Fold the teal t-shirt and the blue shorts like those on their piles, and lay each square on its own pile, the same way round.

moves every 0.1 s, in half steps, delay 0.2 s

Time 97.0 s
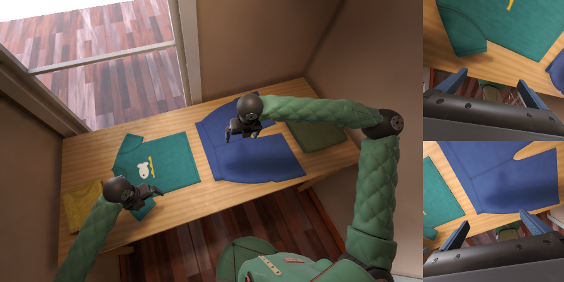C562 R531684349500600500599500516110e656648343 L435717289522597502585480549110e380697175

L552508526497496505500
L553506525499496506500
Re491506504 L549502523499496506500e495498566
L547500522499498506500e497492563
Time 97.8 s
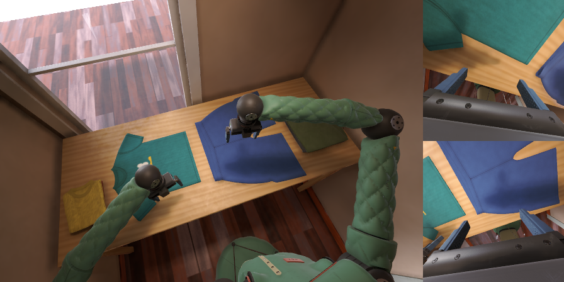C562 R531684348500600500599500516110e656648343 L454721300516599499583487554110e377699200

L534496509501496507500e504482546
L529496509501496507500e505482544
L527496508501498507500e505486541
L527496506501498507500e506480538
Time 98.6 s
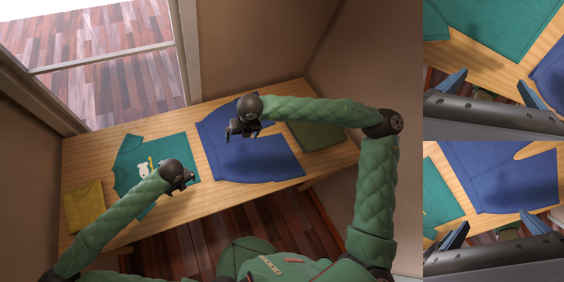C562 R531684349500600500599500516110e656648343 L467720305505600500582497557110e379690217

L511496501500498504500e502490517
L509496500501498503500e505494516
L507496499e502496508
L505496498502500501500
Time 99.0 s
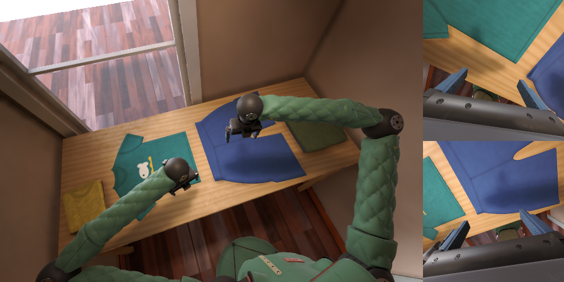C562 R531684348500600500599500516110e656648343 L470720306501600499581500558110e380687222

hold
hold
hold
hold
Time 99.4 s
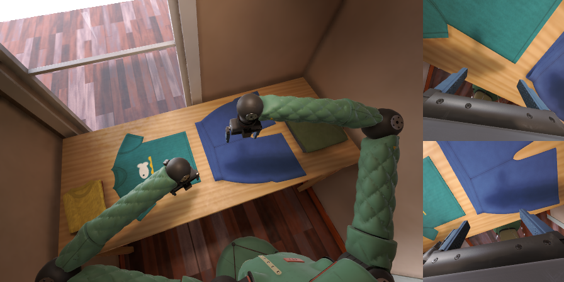C562 R531684349500600500599500516110e656648343 L470720306500600500581500559110e380686222

L503496499
L504494497
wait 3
R503494499 L503494499
R503486499e493496505 L503486499e501490507
R504474497e493482505 L504474497e501478507
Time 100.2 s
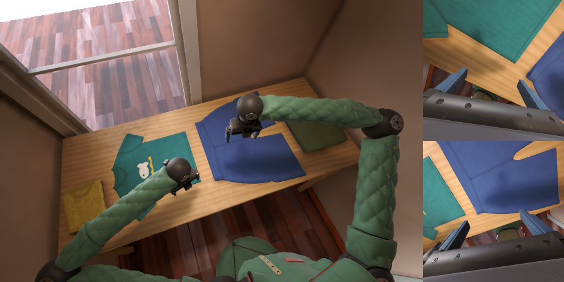C562 R531684349500600500599500516110e656648343 L471720306500600500581500559110e380686222

R504464497e493470505 L504462497e502466505
R502454496e491464504 L502454496e502460505
R502444496e491460504 L501444498e501456507
R502440496e491456504 L503438499e502452508
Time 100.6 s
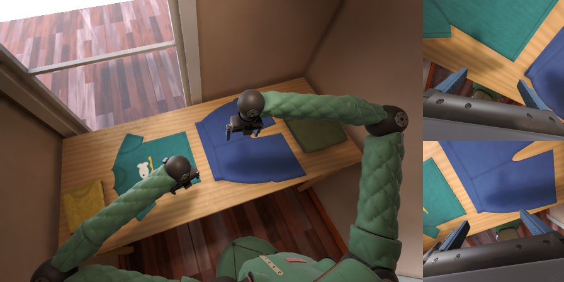C562 R531678349500600500599500516110e656643343 L471714306500600500581500559110e380682222

R503444499e492458502 L503444499e502452508
R503454499e491464504 L504454497e502458505
R503458499e493466505 L502456496e502462505
R503456499e493464505 L501454498e502458505
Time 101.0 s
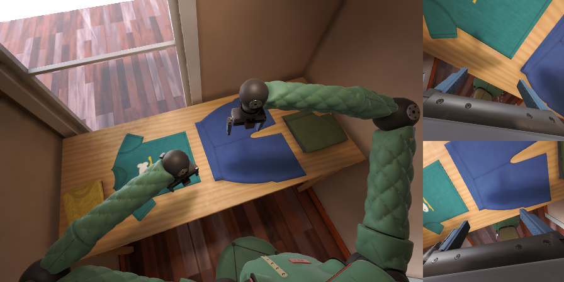C562 R531667349500600500599500516110e656633343 L471703306500600500581500559110e380672223

R504452497e491462504 L503452499e501458507
R504454497e493464505 L504454497e501458507
R502452496e491462504 L504452497e501456507
R501454498e491462504 L501454498e502456505
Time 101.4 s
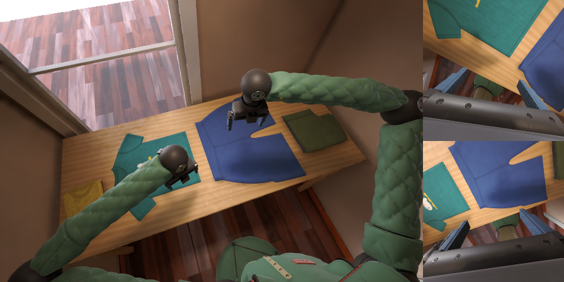C562 R531659349500600500599500516110e656624343 L471695306500600500581500559110e380663222

R502454496e491464504 L501454498e502458505
R504458497e493468505 L502456496e501462507
R503458499e493466505 L504456497e501462507
R503456499e493466505 L503456499e501460507
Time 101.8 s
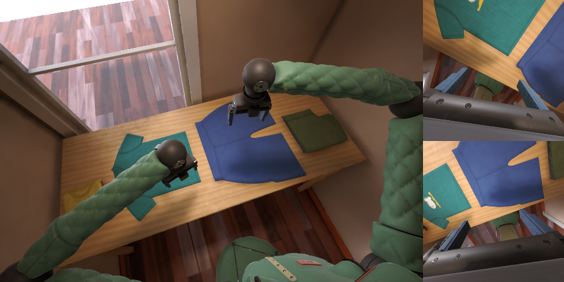C562 R531649348500600500599500516110e656615343 L470685306500600500581500559110e380654222

R504454497e491464504 L503454499e501458507
R504456497e491466504 L504456497e501460507
R504458497e490468506 L504458497e501462507
R502462496e492468507 L504462497e500462504
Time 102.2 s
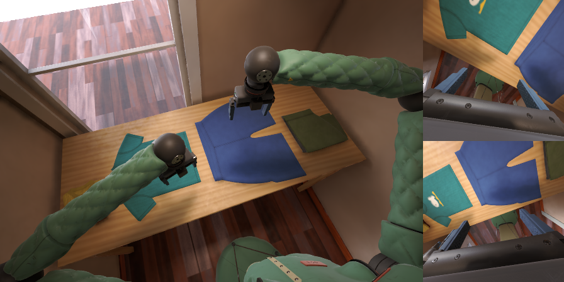C562 R531640349500600500599500516110e656606343 L471676306500600500581500559110e380645222

R502472496e492474507 L501470498e500466504
R504486497e490488506 L501484498
R503494499
hold
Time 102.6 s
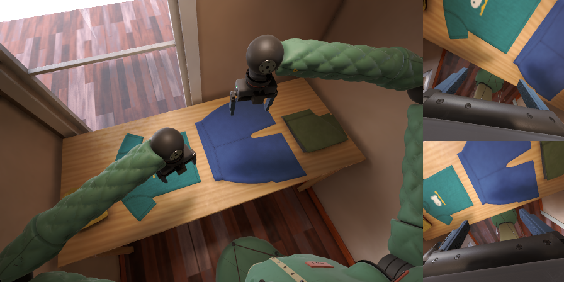C562 R531634348500600500599500516110e656598343 L471670306500600500581500559110e380637222

hold
hold
hold
B501503498
L504496497 B503509492
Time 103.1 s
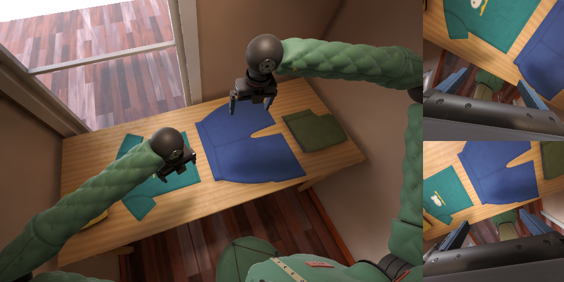C562 R531634349500600500599500516110e656598343 L470670306500600500581500559110e380636222

B506518483
B509528475
B512536469
B514542463
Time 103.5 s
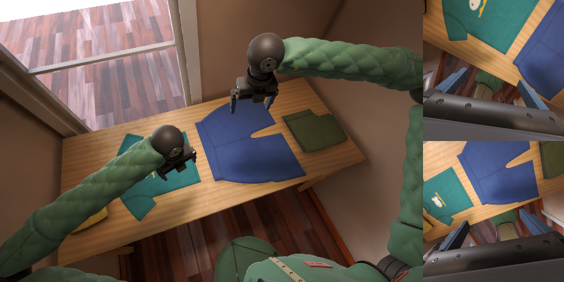C562 R532633350500600500599500514110e655598342 L470669309500600500582500557110e377636227

B516546458
B517548456
B517548456
R508496496 B516547458
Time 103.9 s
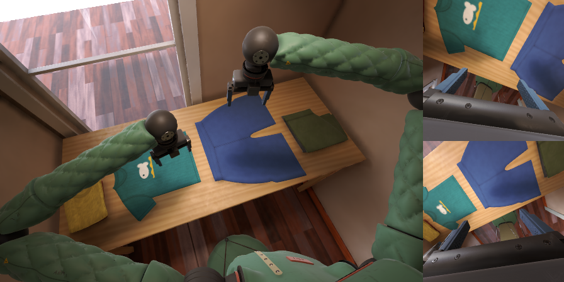C562 R529634357500600500600500504110e653598336 L464670323501600500588499548110e364637251

B515544461
B513538466
B510530473
B507521481
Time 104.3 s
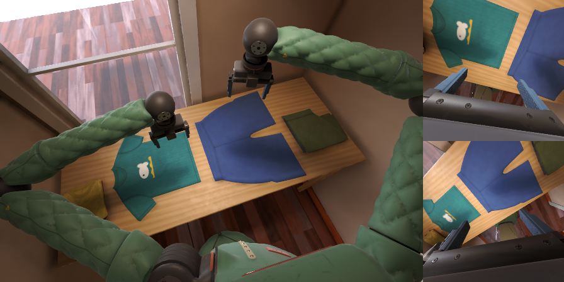C562 R530634366500600500600500491110e650598329 L461670340500600500593500537110e352636280

B504512489
hold
hold
hold
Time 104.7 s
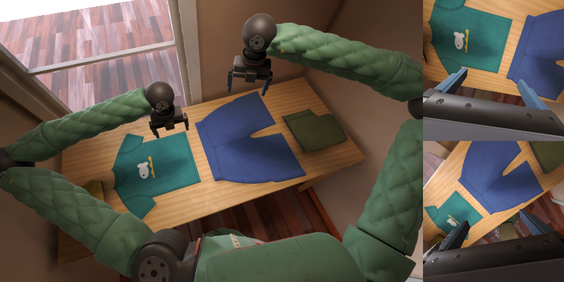C562 R530634370500600500599500485110e649598326 L460670348500600500595500531110e348636296

hold
hold
hold
hold
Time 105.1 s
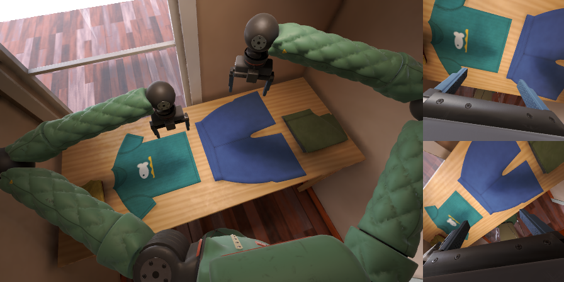C562 R531633369500600500599500485110e648598326 L461669347500600500595500531110e348636295

hold
L503496496 E498501
E481506
R500498498 E452515
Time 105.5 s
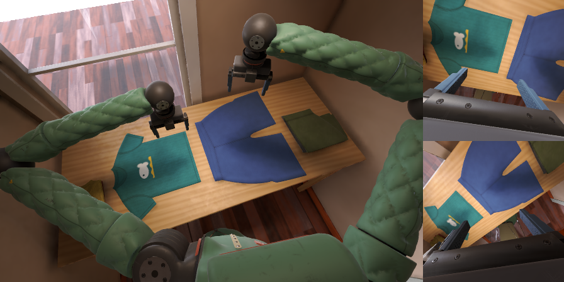C562 R530634370500600500599500485110e648598326 L460670348500600500595500531110e348636295

E423524
E409529
E417526
E446517
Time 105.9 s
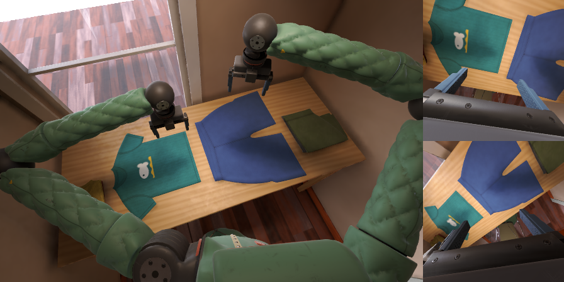C562 R531634370500600500599500485110e648598326 L460670348500600500595500531110e348636295

hold
hold
hold
hold
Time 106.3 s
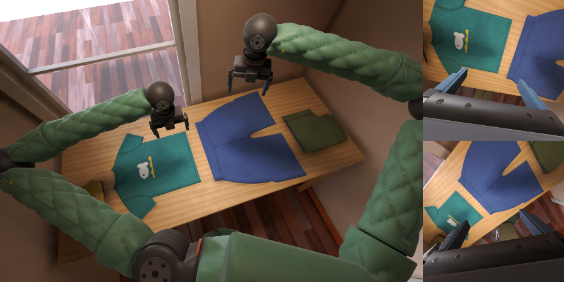C562 R531634370500600500599500485110e648598326 L460670348500600500595500531110e348636295

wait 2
R513502493 L509500494
R522508488500498500497 L516504492500500500496
R535514483 L526508487
R542518479500496500500 L532510486500502500493
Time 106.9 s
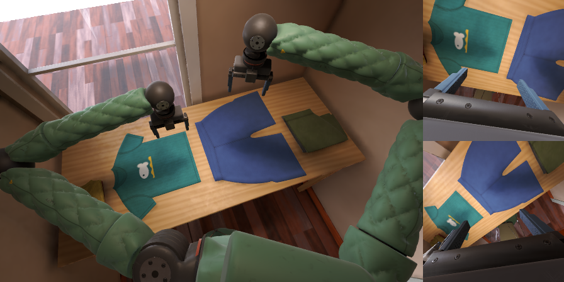C562 R531634369500600500599500485110e649598326 L460670348500600500595500531110e348636295

R553524474500496500496 L537516483
R561530472500494500492e551530481 L541520482500502500495
R571540470500494500500e561532472 L546524478500502500500
R578546466500492500495 L551528475500502500495
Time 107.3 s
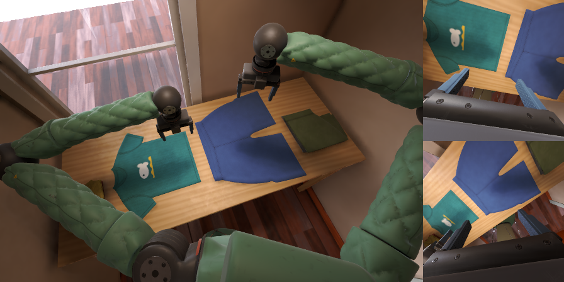C562 R539639366500600500599500488103e657602323 L466673345500600500595500530103e350636300

R582552463500492500500 L556534476500502500500
R582554463500492500495 L556536476500504500495
R580558464500492500500e568548458 L554538476e535498549
R580562464500492500496e567548453 L552540477500502500495e537496550
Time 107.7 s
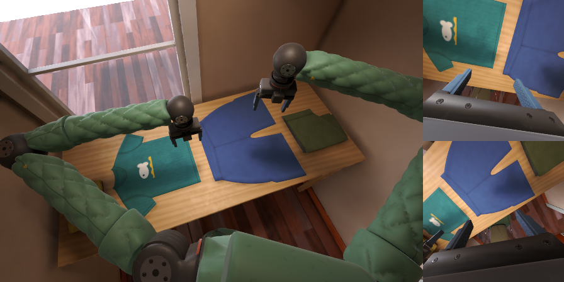C562 R555648359500600500600500493094e672609315 L476680341500600500596500529093e356635308

R578564464500492500500e564550451 L552540477502502500500
R574564465498492500495e560554452 L550542477500504500495
R570564466500492500500e554550452 L546542478
R566568469500492500495 L542544479500502500495
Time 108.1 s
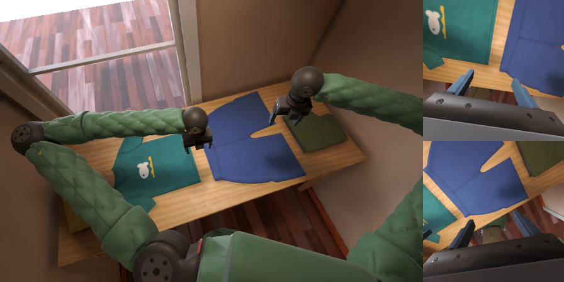C562 R571662352500600500600500499085e687619304 L487688337500600500596500527083e363634318

R565568469500492500500 L543544481502504500500
R563570470500492500495 L539548482500504500495
R559570473500492500500 L537546483
R555572474500492498495e537546452 L535548483500502500495
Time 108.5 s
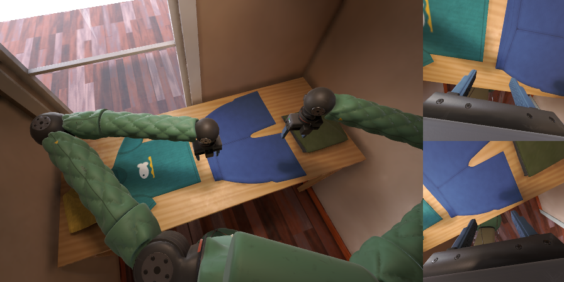C562 R585676346500600500600500505075e699629292 L496698333500600500597500525073e371636328

R551572475500492498500e534540452 L531548484
R549572475500492500496e529536452 L528548487500504500495
R548576476500490500500 L528550487
R544574477500492500495 L526550487501502498495
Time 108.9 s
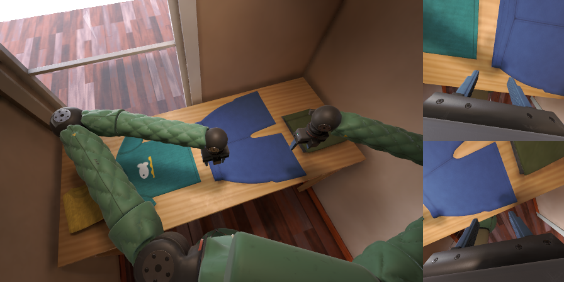C562 R596690342500600500599500510065e707638281 L503707330499600500597501523063e379640336

R540578478500492500500 L522552488501502498500
R536578481500492500495 L518550489500504500496e529530524
R534578481500492500500 L516552490e529526524
R533578482500492500497 L515552492500502500500
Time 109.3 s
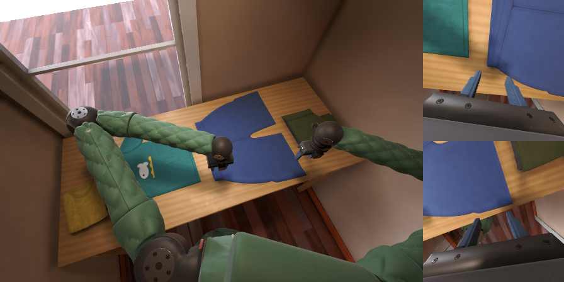C562 R607708337500600500598500517056e713646270 L509720327500600500598500521053e386646342

R527576483502494500500 L513552493502504500500
R525574485501496498500 L511554493500504500497
R517566487e502518493 L507548494
R514560490500498500500 L505542495500502498500
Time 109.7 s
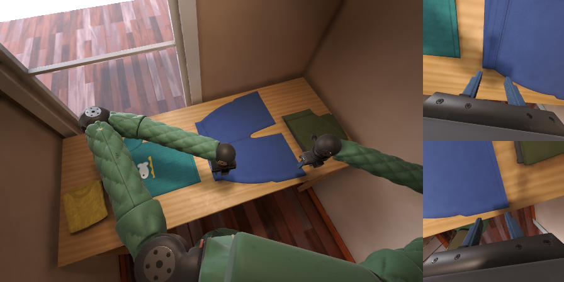C562 R614725333500600500597501523048e716654262 L513731326499600500598501519049e391652347

R511552493 L503534495
R508544492500498500497 L501528496502502500500
R505530495 L501520498
R503522495 L501514498500502500500e507508504
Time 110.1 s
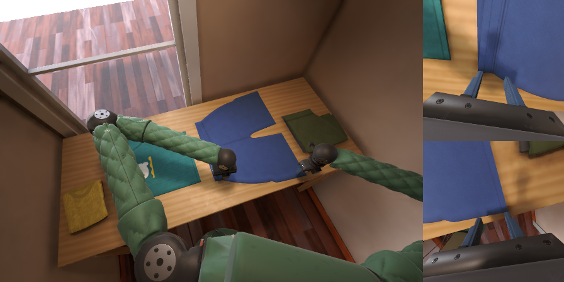C562 R617739331500600500597500524048e717658259 L514741325500600500598500517046e394659348

R500510498 L500508498e505500503
hold
R498496499
hold
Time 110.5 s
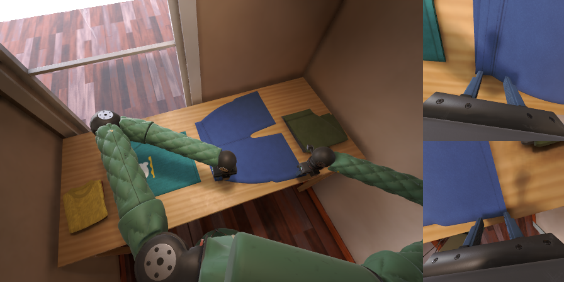C562 R619745331500600500597500525045e717660258 L515745325500600500599500516046e395661349

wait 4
R495494497 L496498499
L494498500
hold
hold
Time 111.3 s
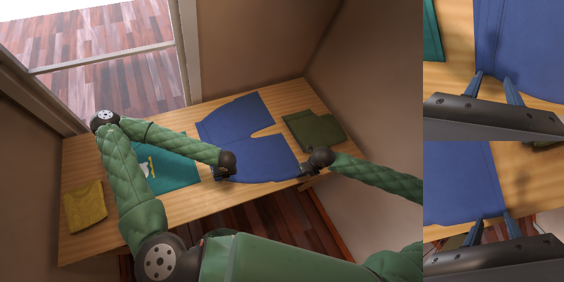C562 R618744331500600500597500525045e717659258 L514745325500600500599500516046e395660349

hold
R498502499 L500502498
R498510500 L498510499
R496514501 L498516500
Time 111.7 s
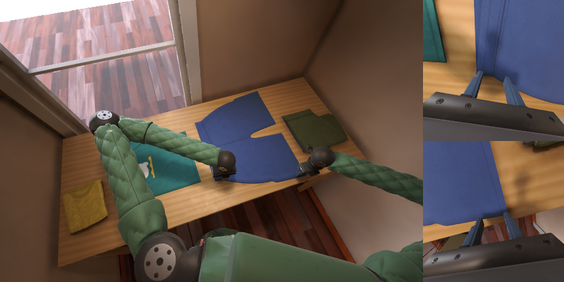C562 R618744330500600500597500525045e717659258 L514745325500600500599500516046e394660348

R496516501 L496518501
R496514501 L498514500
R498510500 L498508499
R498504499 L498504499
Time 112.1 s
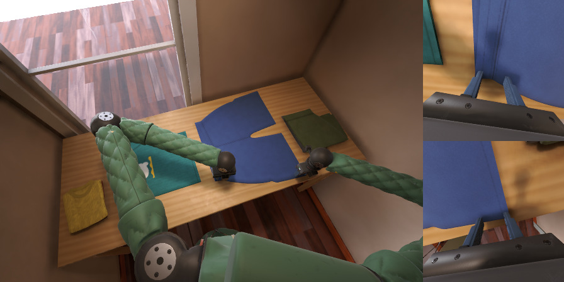C562 R618748331500600500597500525045e717661260 L514748326500600500599500516046e394662348

R498502499 L498504499
R498500499 L498504499
R498502499 L500502498
R498502499 L500502498
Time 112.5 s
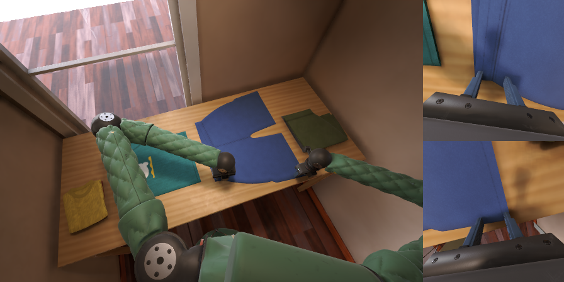C562 R618749331500600500597500525045e717662260 L514750326500600500599500516046e394664348

R498502499 L500504498500500500497
R498502499 L498502499500500500509
L498500499
hold
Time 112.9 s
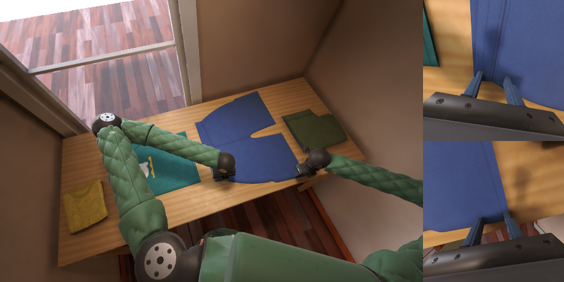C562 R618750331500600500597500525045e717662260 L514751326500600500599500516046e395664348

hold
R500496498
hold
hold
hold
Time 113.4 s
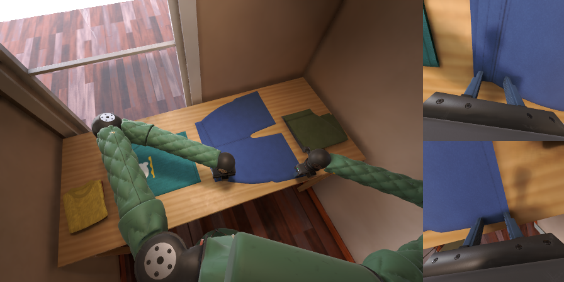C562 R618751331500600500597500525045e717662260 L514751326500600500599500516045e395664348

R498498499
R498500499 L498502499
R498502499
R498502499 L498504499
R498502499
R498504499 L500502498
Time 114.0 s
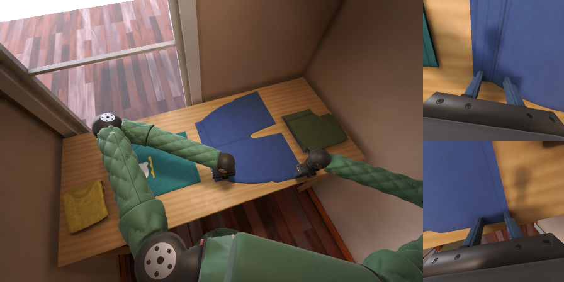C562 R618751331500600500597500525045e717662260 L514751326500600500599500516045e395665348

hold
L498502499
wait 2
R498502499500500500493 L500504498500500498493
R495502497 L501502498
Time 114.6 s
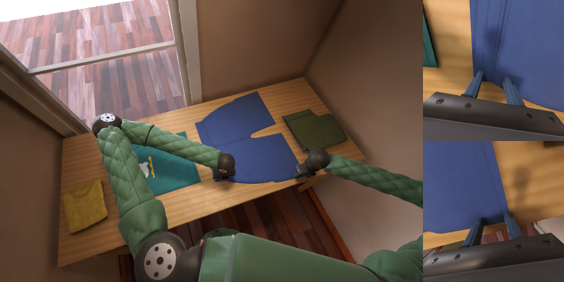C562 R618751331500600500597500525045e716662261 L514751326499600500599501516045e395665348

R493502498500500500490 L502502500500500500490
R493502498 L504502499
R493502498500500500493 L504502499502500500492
R493502496 L504502499
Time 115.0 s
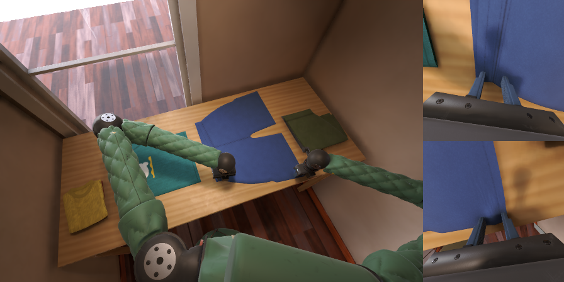C562 R617751331500600500597500525035e716663261 L514751326499600500599501516035e395665349

R493502496498500500495 L504502499500500498496
R493502496 L504502499
R493502496500500500495 L504504499500500498494
R493502496 L504502499
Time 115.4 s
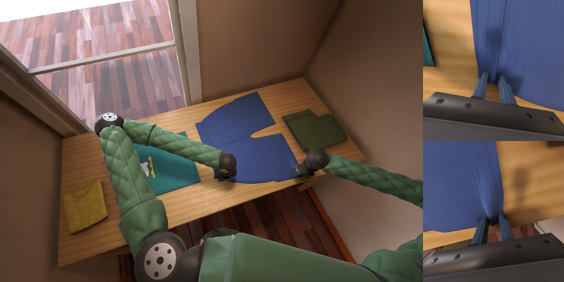C562 R616751331500600500597500525024e716663262 L516751326499600500599501516024e396665349

R495502495500500500495 L502504500500500500494
R493502496 L504504499
R493502496498500500495 L504502499500500500495
R493502496 L504502499
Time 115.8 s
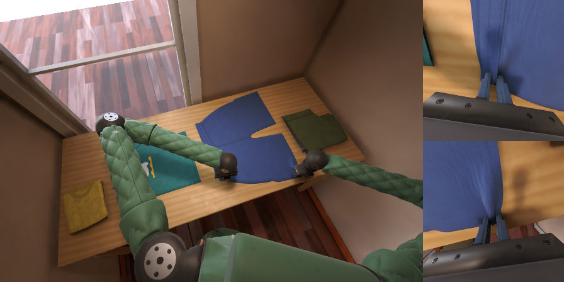C562 R615751331500600501597499525014e716663262 L516751326499600500599501516014e397665350

R495502495500500500497 L502504500500500498497
R493502496 L504504501
L504504501
R493502496 L504502501
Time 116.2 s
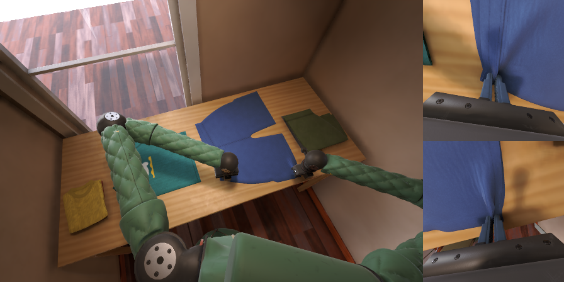C562 R614751330500600501597499525005e715663263 L517751326500600500599500516007e398665351

L502502500
hold
hold
hold
